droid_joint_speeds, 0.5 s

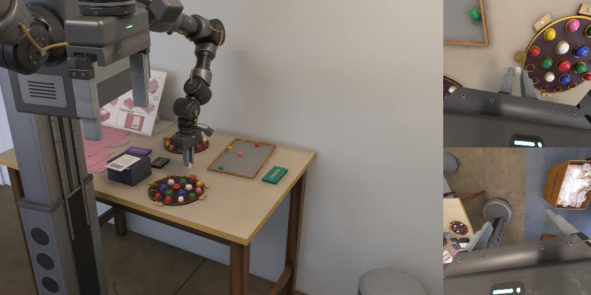R joints -13 138 16 107 -71 43 127, 413 -479 591, 0 0 -100, 0 -100 0, 110. L joints 43 70 -121 124 -20 -47 -81, 151 397 60, 0 0 -100, -27 -96 -1, 16. Torso joints 912. Base. Camera 687 -928 779, -27 87 -42, 96 30 0

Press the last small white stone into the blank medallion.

[0.00, 0.00, 0.00, 0.00, 0.00, 0.00, 0.00, 0.00, -0.24, -0.62, -0.08, 0.18, -0.10, -0.73, 0.55, 1.00, 0.001, 0.000, 0.000, 0.000]
